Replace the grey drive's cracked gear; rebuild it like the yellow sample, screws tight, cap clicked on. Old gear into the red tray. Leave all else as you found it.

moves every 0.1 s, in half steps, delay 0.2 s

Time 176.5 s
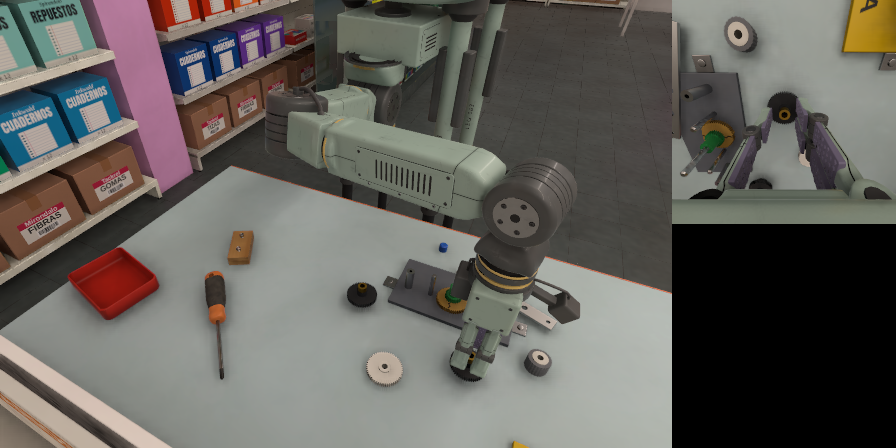C539 R546616327500600500454500411030e485566393

R503428556
R504448573
R504474564
R503488546e478498514
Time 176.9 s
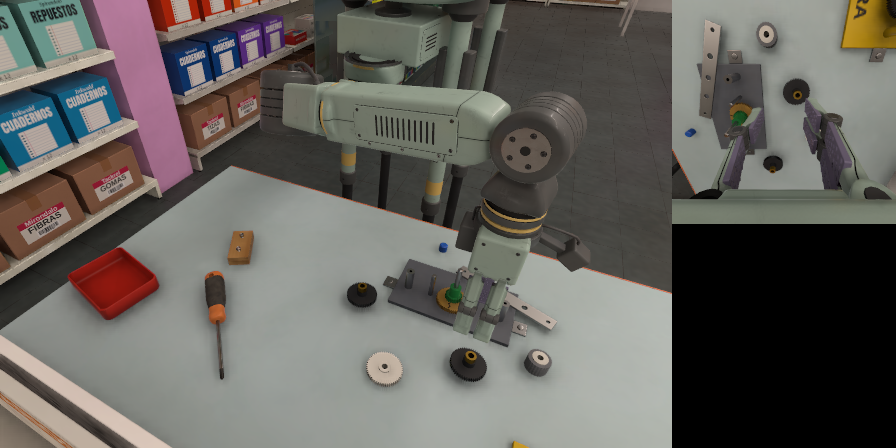C539 R547602338500600499454499411061e481558398

R503498553
R505502571
R505512571
R504528554
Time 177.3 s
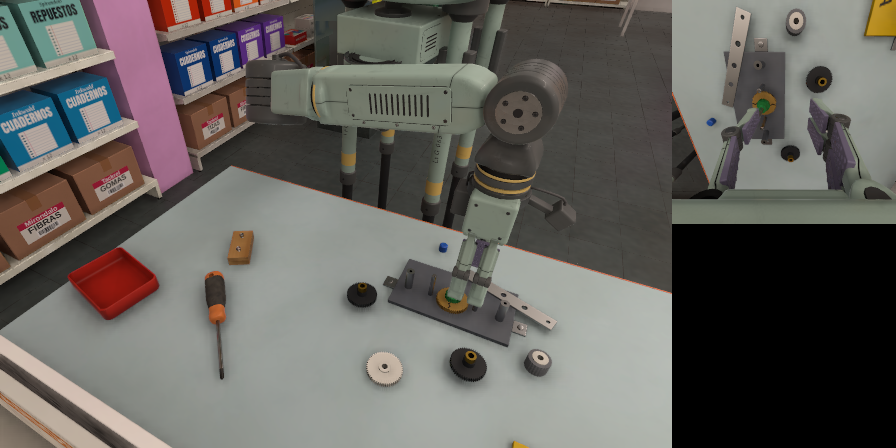C539 R547601350500600499454499411063e475557401

R501552528
R499568510
R498576501
R500574500
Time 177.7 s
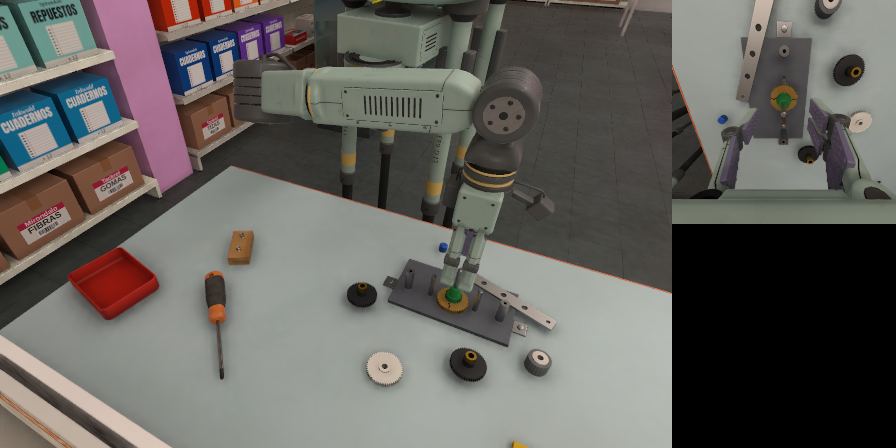C539 R548610357500600500454499411063e471560403

R502562499
R500546500
R500526500
R500510500
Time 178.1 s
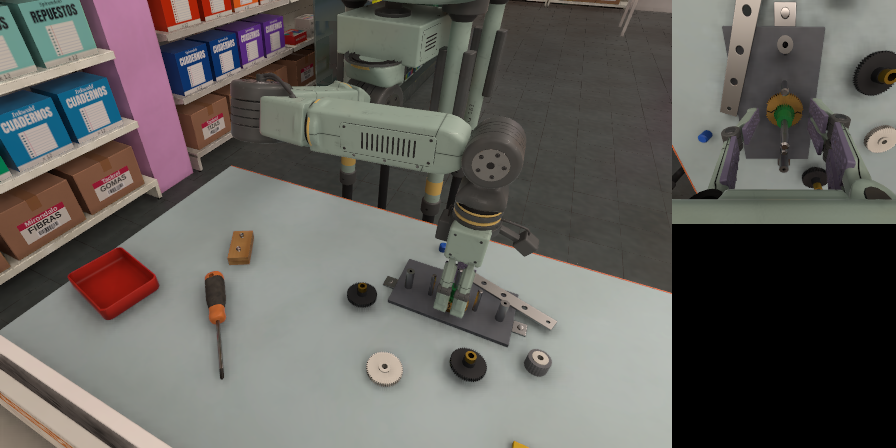C539 R548623357500600500454500411063e469566402

hold
R500500500500500500481
hold
hold
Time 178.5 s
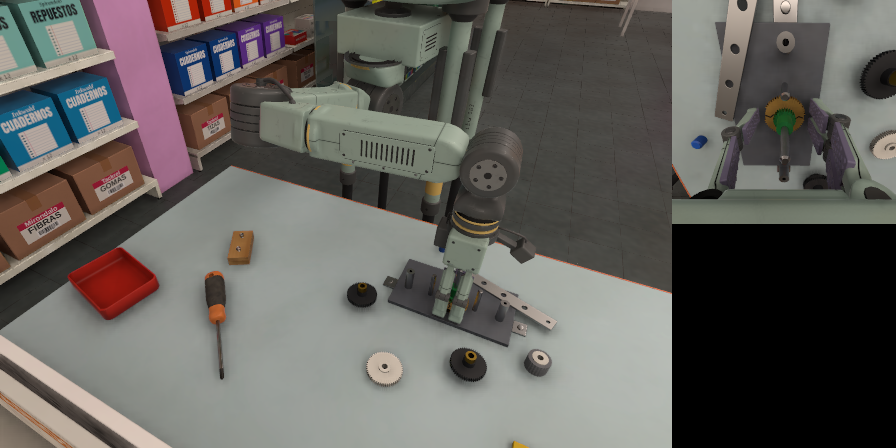C539 R548624357500600500454500411062e469566402

hold
hold
hold
hold
